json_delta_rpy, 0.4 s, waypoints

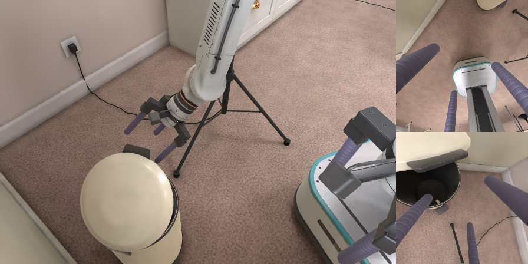R 721 -390 462, 68 -5 -73, 69 -26 67, 116. L 512 45 740, 0 0 -100, 0 -100 0, 116. Camera 764 87 1075, -24 -58 -78, -93 37 1

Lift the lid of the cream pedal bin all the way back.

{"right": {"position": {"x": 44.3, "y": 66.0, "z": 63.5}, "rotation": {"roll": -0.7, "pitch": 0.7, "yaw": 0.5}}, "left": {"position": {"x": 0.1, "y": 0.0, "z": 0.2}, "rotation": {"roll": -0.1, "pitch": -0.1, "yaw": 0.0}}}
